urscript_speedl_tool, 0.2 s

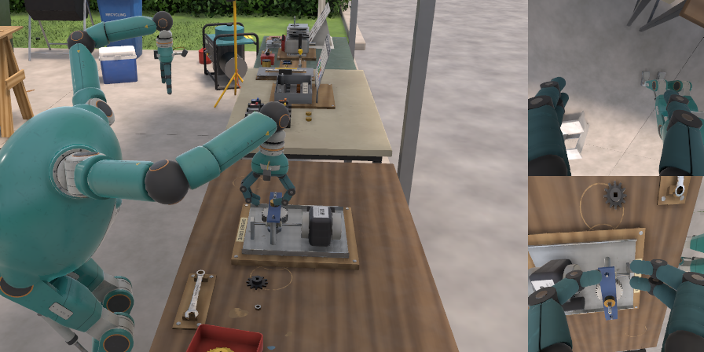R 6 666 1210, -8 100 0, -99 -8 7, 33, tips 0 -26 129, 12 24 130, -12 24 130. L -364 591 2012, 0 100 0, 23 0 -97, 126, tips 0 75 145, 12 -74 147, -12 -74 147. Base. Camera 829, 0 44 90, 100 0 0

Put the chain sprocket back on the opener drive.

speedl(in_tool([0.232, 0.033, 0.023, 0.01, -0.01, 0.05]), a=5) # right
rq_move(188) # right
set_thumb([0.000, 0.000, 0.000]) # right
set_index([0.000, 0.000, 0.000]) # right
set_middle([0.000, 0.000, 0.000]) # right
speedl(in_tool([0.000, 0.000, 0.000, 0.00, 0.00, 0.00]), a=5) # left
rq_move(0) # left
set_thumb([0.000, 0.000, 0.000]) # left
set_index([0.000, 0.000, 0.000]) # left
set_middle([0.000, 0.000, 0.000]) # left
set_base([0.000, 0.000, 0.00])
